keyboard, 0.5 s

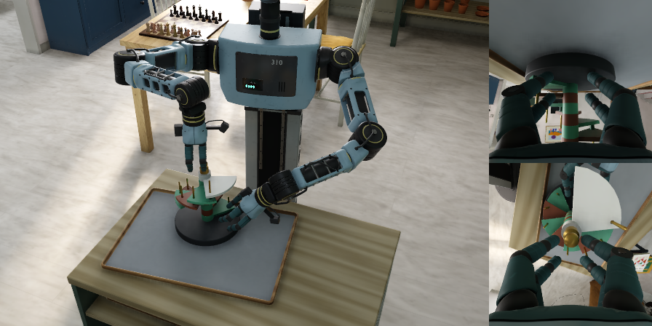R -139 852 1166, 0 100 0, 6 0 -100, 29, tips 19 -23 131, 19 23 131, -19 23 131, -19 -23 131. L -49 1032 1141, -67 71 22, -32 0 -95, 48, tips 19 32 132, 19 -32 131, -19 -32 131, -19 32 131. Base. Camera 1889, -1 59 81, 100 1 0

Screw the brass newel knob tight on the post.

R> d13 s13 q56 x1 L> x3 thumb 0 0 -1
